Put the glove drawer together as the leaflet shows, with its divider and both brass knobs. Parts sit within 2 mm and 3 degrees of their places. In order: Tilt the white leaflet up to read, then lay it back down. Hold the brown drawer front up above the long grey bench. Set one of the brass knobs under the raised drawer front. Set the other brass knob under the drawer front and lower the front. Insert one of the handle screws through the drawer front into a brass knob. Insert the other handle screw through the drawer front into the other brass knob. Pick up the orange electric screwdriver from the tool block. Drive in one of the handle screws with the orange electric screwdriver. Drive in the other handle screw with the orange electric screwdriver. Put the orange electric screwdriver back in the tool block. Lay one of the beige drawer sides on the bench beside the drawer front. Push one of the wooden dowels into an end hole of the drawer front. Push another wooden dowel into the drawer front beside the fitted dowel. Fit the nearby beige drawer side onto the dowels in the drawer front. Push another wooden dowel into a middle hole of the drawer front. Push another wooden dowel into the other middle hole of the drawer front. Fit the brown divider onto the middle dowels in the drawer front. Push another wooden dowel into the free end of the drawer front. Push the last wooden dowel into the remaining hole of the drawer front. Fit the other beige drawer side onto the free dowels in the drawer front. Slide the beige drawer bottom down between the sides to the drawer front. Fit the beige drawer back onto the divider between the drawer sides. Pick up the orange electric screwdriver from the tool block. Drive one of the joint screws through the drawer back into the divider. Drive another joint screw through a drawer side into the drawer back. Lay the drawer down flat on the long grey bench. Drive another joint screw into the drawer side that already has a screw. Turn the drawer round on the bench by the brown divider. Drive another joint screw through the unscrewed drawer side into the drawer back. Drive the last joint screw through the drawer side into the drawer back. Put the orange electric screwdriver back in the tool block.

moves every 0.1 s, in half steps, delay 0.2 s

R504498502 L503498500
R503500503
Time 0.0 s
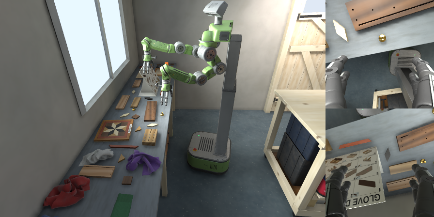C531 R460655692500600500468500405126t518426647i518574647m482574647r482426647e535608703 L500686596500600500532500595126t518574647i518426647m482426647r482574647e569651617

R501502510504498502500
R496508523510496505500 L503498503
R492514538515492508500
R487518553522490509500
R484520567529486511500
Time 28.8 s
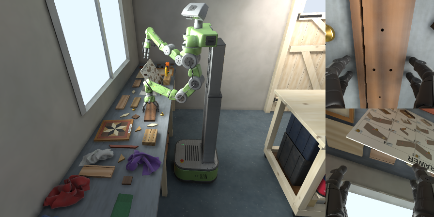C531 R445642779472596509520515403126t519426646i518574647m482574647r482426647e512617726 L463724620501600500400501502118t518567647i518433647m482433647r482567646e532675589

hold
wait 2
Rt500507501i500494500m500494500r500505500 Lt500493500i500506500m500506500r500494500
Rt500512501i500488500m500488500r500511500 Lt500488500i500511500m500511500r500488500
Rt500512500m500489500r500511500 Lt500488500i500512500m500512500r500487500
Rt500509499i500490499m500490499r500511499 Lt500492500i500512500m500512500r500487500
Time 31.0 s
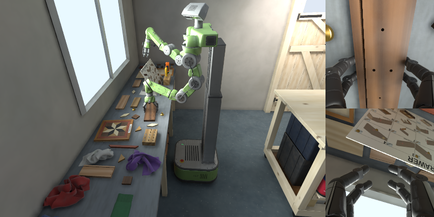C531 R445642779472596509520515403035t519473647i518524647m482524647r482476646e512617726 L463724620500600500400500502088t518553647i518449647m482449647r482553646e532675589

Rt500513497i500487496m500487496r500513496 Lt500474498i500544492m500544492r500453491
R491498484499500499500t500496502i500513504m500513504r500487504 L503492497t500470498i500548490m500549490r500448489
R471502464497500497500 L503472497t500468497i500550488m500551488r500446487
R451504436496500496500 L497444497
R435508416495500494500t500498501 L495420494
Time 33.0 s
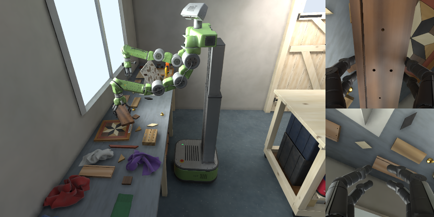C531 R408670693495600501539503408029t519477646i518522646m482522646r482477647e488619688 L410701573502600501410502456088t518553647i518449647m482449647r482553646e486651579

R515552384496484498500
R518552385496484501500 L503496503499500501500
R521554382494484503500
R524556382494486505500
R528556386493486507500
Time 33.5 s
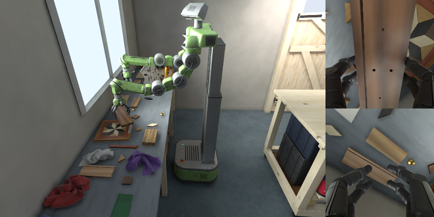C531 R410684662498600498552500415029t519477646i518522646m482522646r482477647e489625674 L409701572500600500411500455088t518553647i518449647m482449647r482553646e485651578

R530554392493484510500
R533548401494484511500
R531542419494488511500
R525532439494492508500
R517520462496494504500
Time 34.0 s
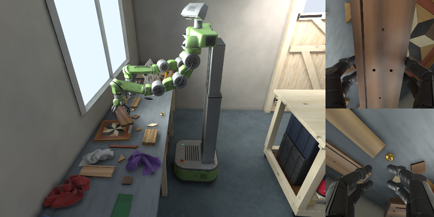C531 R417698633491599493563500423029t519477646i518522646m482522646r482477647e495636662 L409701572500600500411500455088t518553647i518449647m482449647r482553646e485651578

R509508483
hold
R503498503499500501500
hold
hold
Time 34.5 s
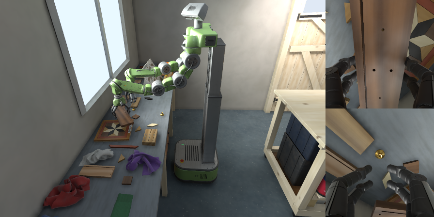C531 R419702626489599490566500425029t519477646i518522646m482522646r482477647e499640659 L409701573500600500411500455088t518553647i518449647m482449647r482553646e485651578

hold
hold
L503496503
R501498504 L503496506
R501498507
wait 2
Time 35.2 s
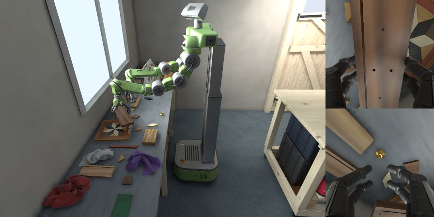C531 R419702626489599490566500425029t519477646i518522646m482522646r482477647e499641659 L409702573500600500411500455088t518553647i518449647m482449647r482553646e485651579

L504494502
R503500500
R506520497
R507546496
R509564497
R504564499
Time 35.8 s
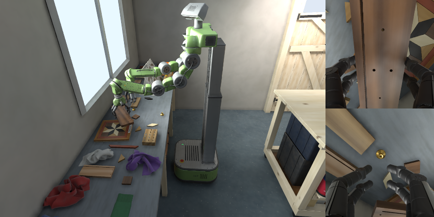C531 R419704626489599490566500425029t519477646i518522646m482522646r482477647e499641659 L409701573500600500411500455088t518553647i518449647m482449647r482553646e485651579

R504556502
R503546503
R503528503
hold
R504500502
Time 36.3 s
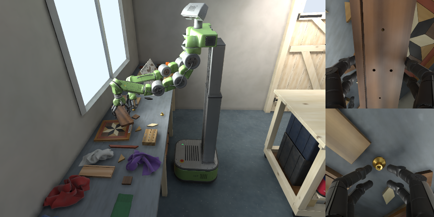C531 R420720625489599490566500425029t519477646i518522646m482522646r482477647e499646659 L409701573500600500411500455088t518553647i518449647m482449647r482553646e485651579

hold
Rt500501500i500499500r500502500
Rt500504500i500496500m500496500r500505500
R504498504t500504500
Rt500501500i500499500m500499500r500501499
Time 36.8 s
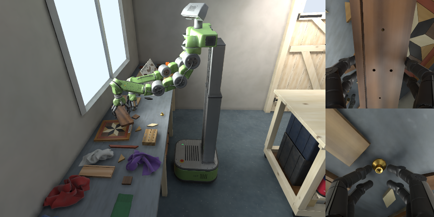C531 R420721625489599490566500425028t519478646i518522646m482522646r482478647e499647659 L409701573500600500411500455088t518553647i518449647m482449647r482553646e485651579

Rt500503499i500494499m500495499r500506498
R504496502t500501500i500499500m500499500r500501500
Rt500504499i500495499m500495499r500505499
Rt500499501i500501501m500501501r500498501
Rt500503501i500496501m500497501r500503501
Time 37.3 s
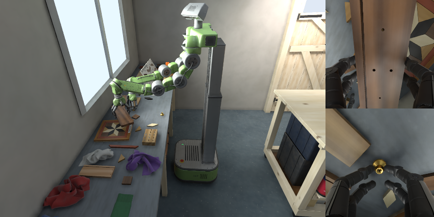C531 R420721625489599490566500425019t519482646i518517646m482518646r482483646e499647659 L409701573500600500411500455088t518553647i518449647m482449647r482553646e485651579

Rt500503501m500497501r500503501
Rt500505500i500495500m500495500r500504500
Rt500501500i500494500m500495500r500505500
Ri500493499m500495500r500505500
Ri500492499m500495500r500505500
Ri500492499m500495500r500505500
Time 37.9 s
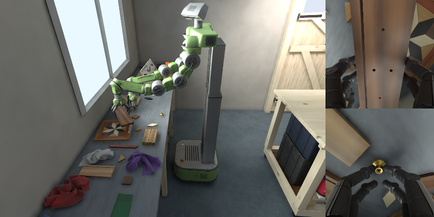C531 R420721625489599490566500425013t519485647i518514648m482512647r482488647e499647659 L409701573500600500411500455088t518553647i518449647m482449647r482553646e485651579

Ri500493499m500495500r500505500
Rt500506498i500494497m500496498r500504498
Rt500511496i500488494m500491495r500509495
Rt500515494i500482491m500485492r500514492
Ri500481491r500514492
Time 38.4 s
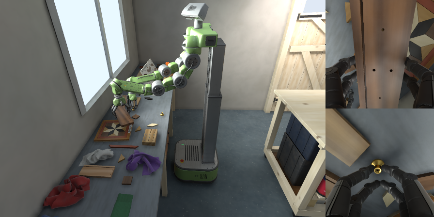C531 R420721625489599490566500425011t519484648i518511648m482507647r482494647e499647659 L409701573500600500411500455088t518553647i518449647m482449647r482553646e485651579

R504486502m500486493r500514493 L503484486500496500500
R504466502 L504470463500492503500
R503438500 L503468434500486506500
R509420497500498500500 L504482408501482507500
R529416481500486500500 L496496399501480504500
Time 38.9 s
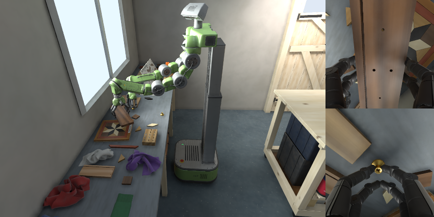C531 R420717625489599490566500425009t519485647i518510647m482506646r482495645e499646659 L409698568499600500412499452088t518553647i518449647m482449647r482553646e485650577

R554422458500470500500 L486506406500482497500
R578438437500456500500 L484514427499486493500
R593454427501448499500 L486518450497490494500
R603484423501444499500 L494512473
R603514423499444499500
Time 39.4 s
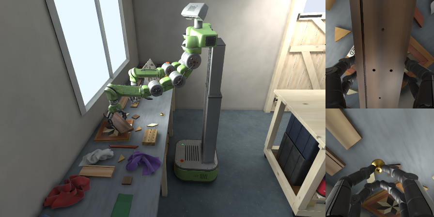C531 R432698615490599488581501442009t519485647i518510647m482506646r482495645e506643658 L406700545500600501421501439088t518553647i518449647m482449647r482553646e481645566

R598542430500446497500 L503496503
R588552436499452499500
R570548448499464499500
R552538462499474499500
R530520480500484500500
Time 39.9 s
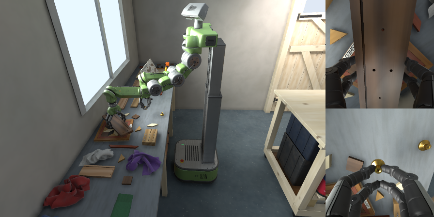C531 R456705597497599485599501484009t519485647i518510647m482506646r482495645e518649653 L405702543501600500421501438088t518553647i518449647m482449647r482553646e479644564

R516508493
hold
hold
R503522503
R503546503 L504494502
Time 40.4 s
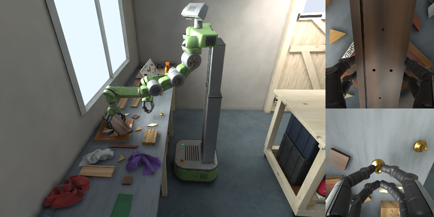C531 R461709592499599485600500493009t519485647i518510647m482506646r482495645e521651651 L405702543501600500421501438088t518553647i518449647m482449647r482553646e479644564

R504552504
R503538503
R503528503
R503520503
R503510503
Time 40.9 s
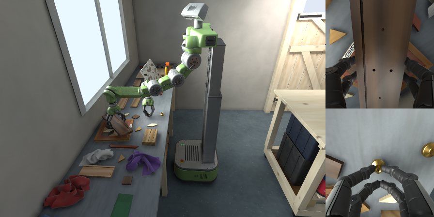C531 R461719593499599485600500493009t519485647i518510647m482506646r482495645e522655651 L405702543501600500421501438088t518553647i518449647m482449647r482553646e479644564

hold
hold
hold
R501498501
hold
hold
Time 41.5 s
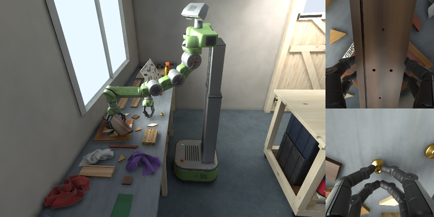C531 R461721593499599485600500493009t519485647i518510647m482506646r482495645e521655651 L405702543501600500421501438088t518553647i518449647m482449647r482553646e479644564

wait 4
Rm500487493r500513493
Rm500488493r500512493
Rt500511496i500485494m500490495r500510495
Rt500504498i500494498m500498498r500502498
Rt500499500i500501500m500503500r500497500
Rt500499500i500501500m500504500r500496500
Rt500499500i500502500m500504501
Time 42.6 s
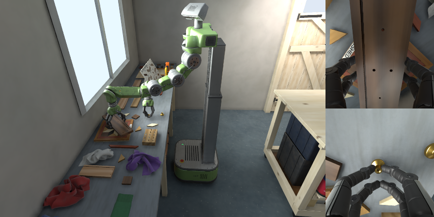C531 R461721593499599485600500493009t519485647i518510647m482506645r482494645e521655651 L405702543501600500421501438088t518553647i518449647m482449647r482553646e479644564

Rt500498500i500502500r500497501
Rt500495500i500506500m500506501r500494501
Rt500491500i500511500m500513501r500486501
Rt500492499i500511499m500514500r500486500
Rt500497499m500510500r500489500
